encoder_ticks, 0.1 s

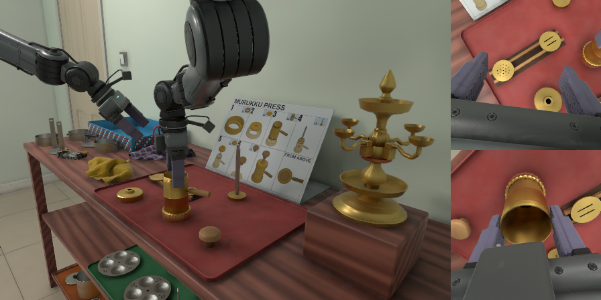R joints -12 24 -43 104 -36 -75 -58, 202 -99 114, 1 0 -100, 64 77 1, 63. L joints -13 48 -54 118 5 -31 -172, 277 93 205, 49 -48 -72, -81 -56 -18, 94. Torso joints 741. Base. Camera -364 -581 401, 83 49 -28, 51 -86 1
1916,2320,1560,3227,1634,1190,1393,63,1901,2590,1429,3392,2106,1700,87,94,741,0,0,2048

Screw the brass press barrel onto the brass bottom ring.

1867,2295,1590,3229,1773,1180,1532,48,1956,2598,1234,3335,2291,1789,83,94,741,0,0,2048
